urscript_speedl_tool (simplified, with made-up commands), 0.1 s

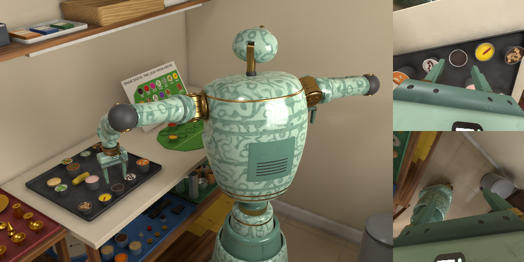R 503 902 1733, 0 100 0, 97 0 25, 110. L -356 910 1305, 1 100 -1, -86 0 -51, 63. Base. Camera 994, -1 47 88, 100 3 0

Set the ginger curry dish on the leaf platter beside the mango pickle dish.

right: speedl(in_tool([0.000, 0.000, 0.000, 0.00, 0.00, 0.00]), a=5)
right: rq_move(0)
left: speedl(in_tool([0.000, 0.000, 0.000, 0.02, -0.02, -0.05]), a=5)
left: rq_move(108)
set_base([0.000, 0.000, 0.00])
